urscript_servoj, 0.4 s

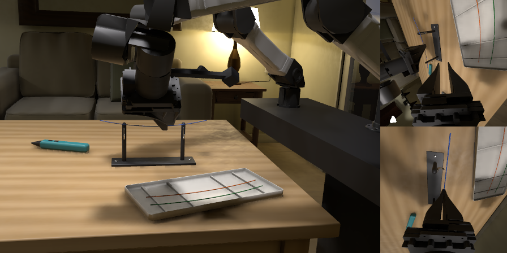R joints 23 58 46 73 85 26, 479 -89 99, 1 10 -99, 6 99 10, 1. L joints 13 54 49 67 49 15, 498 77 157, -2 -66 -75, 2 75 -67, 20. Camera 645 825 329, -23 -94 -24, -97 23 4
servoj([0.3942, 1.0043, 0.8033, 1.2815, 1.4835, 0.4580]) # right
rq_move(253) # right
servoj([0.2252, 0.9461, 0.8541, 1.1744, 0.8588, 0.2553]) # left
rq_move(188) # left

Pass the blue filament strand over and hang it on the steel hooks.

servoj([0.3875, 1.0024, 0.8764, 1.2218, 1.4848, 0.4511]) # right
rq_move(255) # right
